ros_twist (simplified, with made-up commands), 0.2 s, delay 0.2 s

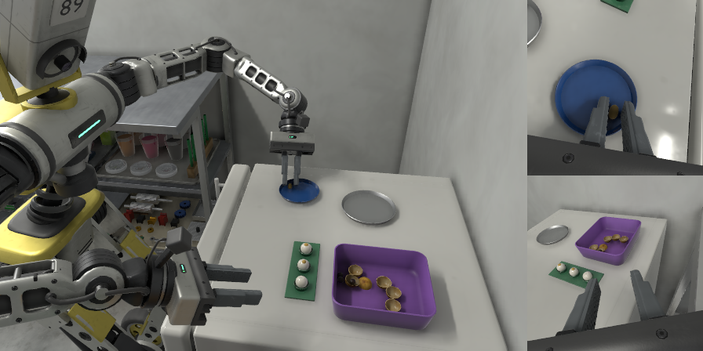R 514 -246 988, 76 49 -43, 57 -82 7, 38. L 494 193 874, 11 -70 -70, -97 -22 7, 17. Base. Camera 651 -635 1467, -22 80 -56, 97 24 -3

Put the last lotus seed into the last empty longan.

right_twist: {linear: {x: 0.000, y: 0.000, z: 0.000}, angular: {x: 0.00, y: 0.00, z: 0.00}}
right_gripper: {position: 0.038}
left_twist: {linear: {x: 0.000, y: 0.000, z: 0.000}, angular: {x: 0.00, y: 0.00, z: 0.00}}
left_gripper: {position: 0.017}
cmd_vel: {linear: {x: 0.000, y: 0.000}, angular: {z: 0.00}}
